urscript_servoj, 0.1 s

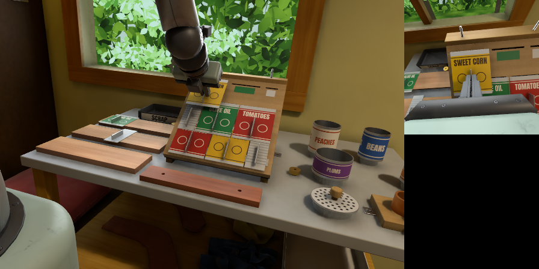R joints 1 36 -6 115 -16 -25 14, 676 -41 176, 79 1 -61, 1 -100 0, 2. Torso joints 575. Base. Camera -46 -257 326, 90 27 -34, 31 -95 6
servoj([0.0094, 0.6336, -0.1009, 2.0099, -0.2808, -0.4321, 0.2465])
rq_move(251)
set_torso([0.575])
set_base([0.000, 0.000, 0.0000])

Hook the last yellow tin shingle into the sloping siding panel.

servoj([-0.0077, 0.6573, -0.1161, 2.0017, -0.2523, -0.4576, 0.2361])
rq_move(255)
